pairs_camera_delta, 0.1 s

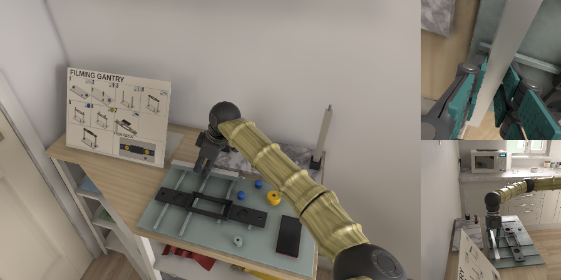R -24 87 976, -27 64 72, -31 65 -70, 19. Camera 765, -5 -75 -66

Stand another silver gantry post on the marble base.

position x=+2 y=-22 z=-13 rotation rx=+2.7 ry=+0.3 rz=-7.4 grip=-19
